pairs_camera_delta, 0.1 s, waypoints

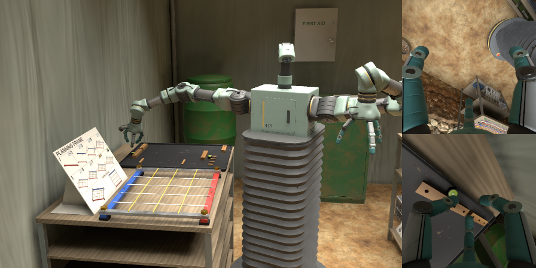R -403 49 2438, -23 80 56, -8 -59 81, 43, tips 0 -30 146, 26 15 146, -26 15 146. L 568 34 1453, 2 97 26, -86 -11 49, 142, tips 0 82 147, 71 -41 147, -71 -41 147. Base. Camera 743, -2 -97 -26

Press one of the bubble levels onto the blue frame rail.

R: position x=-4 y=-1 z=+10 rotation rx=+2.0 ry=-5.4 rz=-2.8 grip=-1 thumb thumb_x=+0 thumb_y=+0 thumb_z=+0 index index_x=+0 index_y=+0 index_z=+0 middle middle_x=+0 middle_y=+0 middle_z=+0 | L: position x=+1 y=+0 z=+0 rotation rx=+0.0 ry=+0.0 rz=+0.1 | base forward=+0 left=+0 turn_left=+0.0
